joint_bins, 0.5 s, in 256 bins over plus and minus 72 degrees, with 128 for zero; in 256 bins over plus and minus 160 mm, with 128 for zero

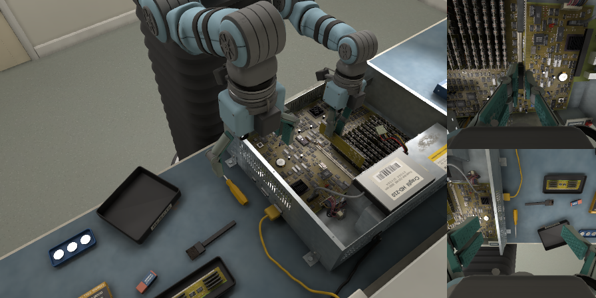R joints 70 0 45 0 -115 0, 553 -212 311, 0 0 -100, 0 -100 0, 120. L joints 35 -12 62 -4 -94 7, 481 98 99, 6 -10 -99, 1 -99 10, 9. Torso joints 488. Camera 826 -410 767, -54 29 -79, 54 84 -6

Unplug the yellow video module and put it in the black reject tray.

128 128 129 128 128 127 255 128 128 130 129 126 127 0 128
